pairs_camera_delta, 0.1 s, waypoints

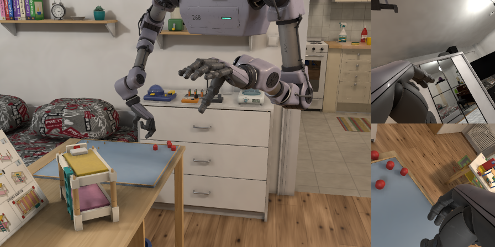R -191 47 1781, -19 97 15, 98 18 7, 32, tips 15 23 124, 23 71 125, 5 70 125, -11 40 66, -27 38 60. L 21 -76 968, -71 65 -27, 35 66 66, 96, tips 15 12 123, 26 -105 124, 5 -106 125, -16 -106 122, -40 -102 103. Base. Camera 679, 0 -96 -28

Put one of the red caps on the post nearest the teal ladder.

R: position x=+30 y=+16 z=+88 rotation rx=+5.6 ry=-7.7 rz=-8.6 grip=-1 thumb thumb_x=+0 thumb_y=+0 thumb_z=+0 index index_x=+0 index_y=-1 index_z=+1 middle middle_x=+0 middle_y=+0 middle_z=+0 ring ring_x=+0 ring_y=+0 ring_z=+0 little little_x=+0 little_y=+0 little_z=+0 | L: position x=+0 y=+0 z=+0
